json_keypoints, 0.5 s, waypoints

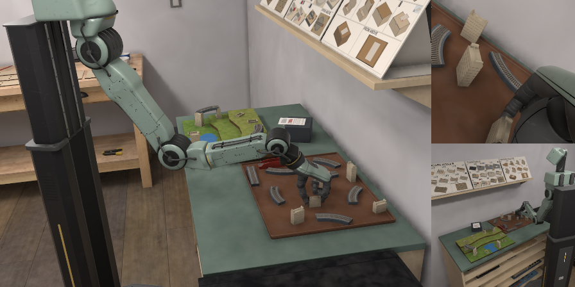R 743 31 34, 0 0 -100, 96 26 0, 18, tips 20 30 149, 20 83 150, 8 52 82, -14 49 73. Base. Camera 744 -1348 876, -21 88 -42, 98 20 -6
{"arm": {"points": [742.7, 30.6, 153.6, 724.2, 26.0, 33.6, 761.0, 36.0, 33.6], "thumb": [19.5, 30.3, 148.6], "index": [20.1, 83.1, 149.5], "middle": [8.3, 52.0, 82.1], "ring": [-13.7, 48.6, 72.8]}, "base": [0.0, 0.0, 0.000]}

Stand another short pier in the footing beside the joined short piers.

{"arm": {"points": [739.3, 42.5, 211.2, 727.7, 39.8, 91.2, 750.5, 46.0, 91.2], "thumb": [20.7, 42.1, 145.9], "index": [21.8, 71.6, 146.9], "middle": [8.3, 53.2, 76.5], "ring": [-13.7, 50.2, 68.5]}}
